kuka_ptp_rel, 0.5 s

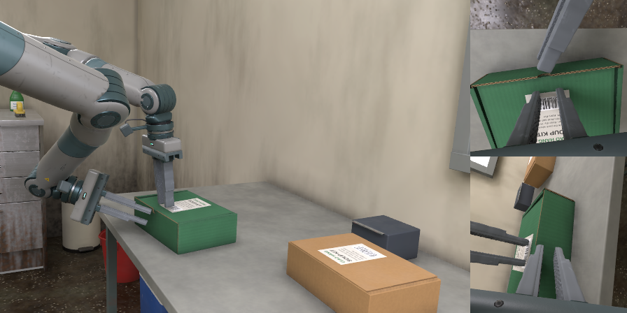R joints 73 -15 -132 80 -143 111 46, 617 15 61, 78 -53 -33, -38 2 -92, 18. L joints 82 12 -101 79 79 -73 -112, 672 8 95, 10 0 -99, 4 100 0, 26. Torso joints 791. Base. Camera 100 -1003 434, 61 77 -19, 79 -61 4

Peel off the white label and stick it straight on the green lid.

R: PTP_REL {A1 3.45, A2 3.29, A3 4.04, A4 11.50, A5 4.94, A6 3.80, A7 0.71}
R: GRIP(43.0)
L: PTP_REL {A1 5.50, A2 7.27, A3 3.28, A4 0.29, A5 8.16, A6 -6.18, A7 -4.01}
L: GRIP(53.7)
SET_torso({t1 1.2})
